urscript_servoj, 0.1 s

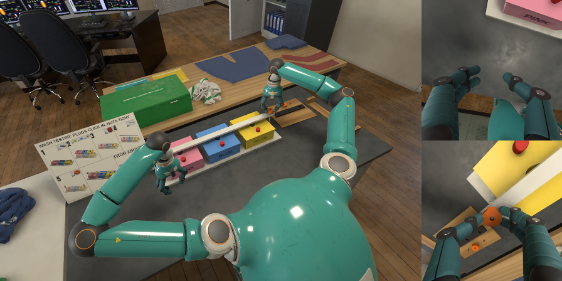R joints 124 80 -72 85 104 -104 -16, 557 -321 148, -1 0 -100, 63 78 -1, 25, tips 0 -22 145, 12 20 146, -12 21 146. L joints 133 101 -71 129 -59 101 -18, 361 277 161, 0 0 -100, 17 -98 0, 39, tips 0 29 146, 12 -28 147, -12 -28 147. Torso joints 338. Base. Camera -132 296 850, 66 -25 -71, -44 -89 -9
servoj([2.1606, 1.3902, -1.2592, 1.4787, 1.8083, -1.8203, -0.2760]) # right
rq_move(204) # right
set_thumb([0.000, -0.022, 0.145]) # right
set_index([0.012, 0.020, 0.146]) # right
set_middle([-0.012, 0.021, 0.146]) # right
servoj([2.3181, 1.7544, -1.2349, 2.2575, -1.0273, 1.7580, -0.3118]) # left
rq_move(176) # left
set_thumb([0.000, 0.029, 0.146]) # left
set_index([0.012, -0.028, 0.147]) # left
set_middle([-0.012, -0.028, 0.147]) # left
set_torso([0.338])
set_base([0.000, 0.000, 0.0000])

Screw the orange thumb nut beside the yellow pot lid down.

servoj([2.1825, 1.3946, -1.2907, 1.4819, 1.8136, -1.8057, 0.1763]) # right
rq_move(234) # right
set_thumb([0.000, -0.002, 0.138]) # right
set_index([0.012, 0.005, 0.141]) # right
set_middle([-0.012, 0.007, 0.142]) # right
servoj([2.3187, 1.7535, -1.2345, 2.2562, -1.0270, 1.7589, -0.3118]) # left
rq_move(175) # left
set_base([0.000, 0.000, 0.0004])
